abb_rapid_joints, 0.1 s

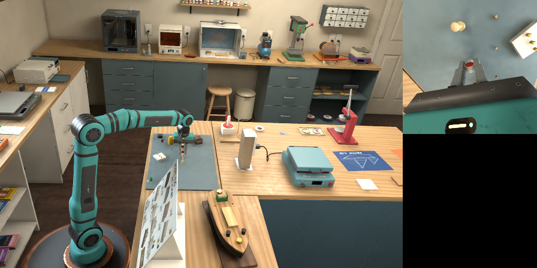R joints -38 3 102 0 75 -53, 553 381 46, 0 0 -100, -100 -2 0, 21. Base. Camera 537 -1240 1127, 6 86 -51, 100 -4 6
MoveAbsJ [-37.8,3.1,101.9,-0.1,74.7,-53.2], vmax, fine, tool0;
g_MoveTo 20.6;
Set_base [0.0,0.0,0.0];

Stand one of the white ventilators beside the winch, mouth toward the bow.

MoveAbsJ [-35.7,3.3,99.1,-0.1,77.3,-55.3], vmax, fine, tool0;
g_MoveTo 16.6;
Set_base [0.0,0.2,0.0];
